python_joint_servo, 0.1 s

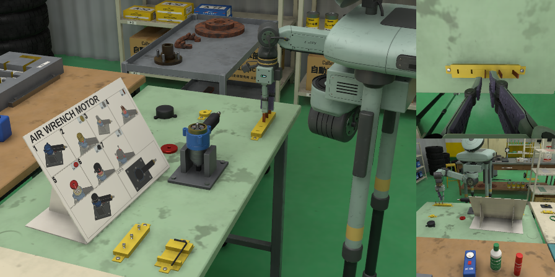R joints 101 100 -74 122 -72 97 16, 530 -239 75, 0 1 -100, 14 -99 -1, 15. Torso joints 572. Base. Camera -219 1513 905, 43 -78 -45, -88 -48 -1
arm.servo_j([1.765, 1.749, -1.298, 2.135, -1.264, 1.701, 0.274])
arm.gripper.move(0.015)
torso.move(0.572)
base.move(0.000, 0.000, 0.000)

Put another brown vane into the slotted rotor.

arm.servo_j([1.765, 1.733, -1.328, 2.152, -1.298, 1.680, 0.282])
